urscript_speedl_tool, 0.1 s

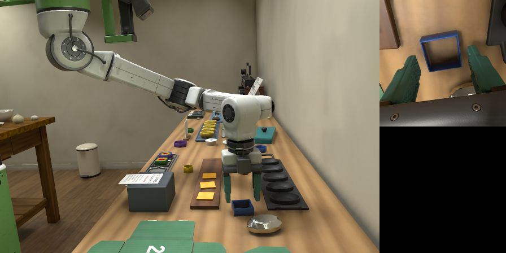R 116 341 743, 0 100 0, 100 0 1, 64. Base. Camera 386, -1 20 98, 100 6 0

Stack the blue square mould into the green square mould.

speedl(in_tool([-0.004, -0.005, 0.052, 0.00, 0.00, 0.00]), a=5)
rq_move(81)
set_base([0.000, 0.000, 0.00])
